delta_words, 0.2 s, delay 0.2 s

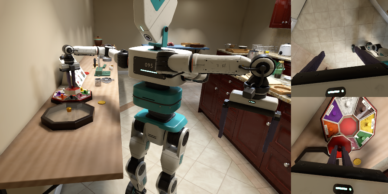R -515 455 1299, 0 100 -1, 71 0 70, 18. L 345 366 547, 0 100 0, -84 0 55, 128. Base. Camera 587, 1 37 93, 100 -4 0

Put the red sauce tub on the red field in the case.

R left 36 down 12 away 84 cw 1 close 7 L right 0 B500500500
